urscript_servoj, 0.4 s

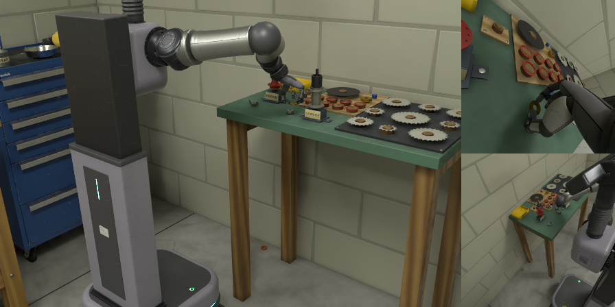R joints 139 76 25 123 -129 -73 102, 442 -333 885, 0 1 -100, 67 -74 0, 11, tips 15 22 91, 15 54 92, 5 37 54, -8 35 48. Torso joints 748. Base. Camera -960 -1235 1390, 70 60 -38, 64 -77 -3
servoj([2.4186, 1.3241, 0.4315, 2.1480, -2.2571, -1.2745, 1.7768])
rq_move(221)
set_thumb([0.015, 0.022, 0.091])
set_index([0.015, 0.054, 0.092])
set_middle([0.005, 0.037, 0.054])
set_ring([-0.008, 0.035, 0.048])
set_torso([0.748])
set_base([0.000, 0.000, 0.0000])

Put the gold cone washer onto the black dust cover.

servoj([2.5972, 1.4132, 0.4618, 2.1743, -2.1629, -1.2972, 1.4556])
rq_move(255)
set_thumb([0.015, 0.027, 0.089])
set_index([0.016, 0.048, 0.090])
set_middle([0.005, 0.038, 0.053])
set_ring([-0.008, 0.036, 0.047])
set_base([0.000, 0.000, 0.0001])
